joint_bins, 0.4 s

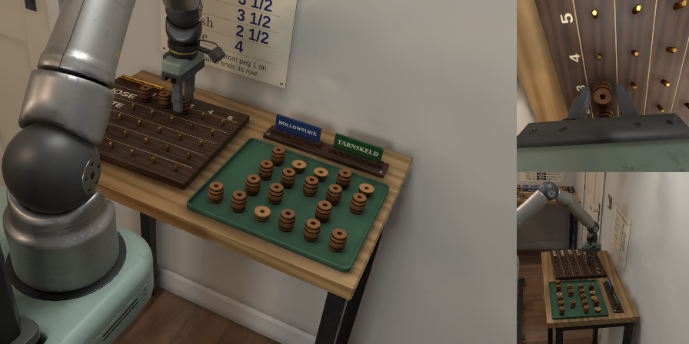R joints -14 41 2 95 -3 44 -75, 576 146 910, 0 0 -100, -100 -4 0, 40. Torso joints 557. Base. Camera -352 -443 1526, 75 31 -59, 44 -89 9

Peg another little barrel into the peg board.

139 113 130 135 128 136 118 101 128 128 128 128
